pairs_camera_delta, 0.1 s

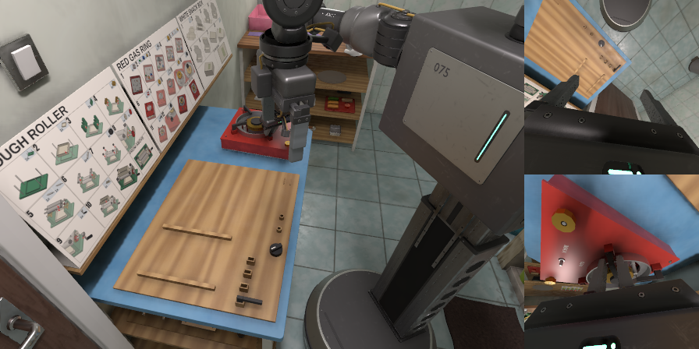R 29 -168 1167, -23 36 90, -87 34 -36, 18. L 31 -70 501, 0 73 69, 33 65 -69, 110. Base. Camera 779, 0 -73 -69

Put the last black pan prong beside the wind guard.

R: position x=+0 y=-6 z=-6 rotation rx=+0.1 ry=+0.1 rz=+0.1 | L: position x=+0 y=+0 z=+0 | base forward=+0 left=+0 turn_left=+0.0
